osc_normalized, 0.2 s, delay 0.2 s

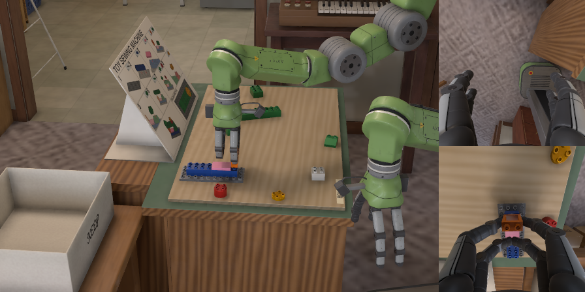R 598 -81 72, 0 0 -100, 24 97 0, 25, tips 18 -19 146, 18 21 146, -18 5 141, -18 -5 141. L 370 342 98, 0 0 -100, 0 -100 0, 126, tips 18 74 147, 18 -74 147, -18 -74 147, -18 74 147. Base. Camera 807 1366 891, -11 -87 -48, -99 14 -2

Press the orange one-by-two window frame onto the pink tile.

[0.004, 0.004, -0.011, 0.000, 0.000, 0.000, 0.84, 0.000, 0.000, 0.000, 0.000, 0.000, 0.000, 0.000, 0.000, 0.000, 0.000, 0.000, 0.000, 0.000, 0.000, 0.000, 0.000, 0.000, 0.000, -1.00, 0.000, 0.000, 0.000, 0.000, 0.000, 0.000, 0.000, 0.000, 0.000, 0.000, 0.000, 0.000, 0.000, 0.000, 0.000]
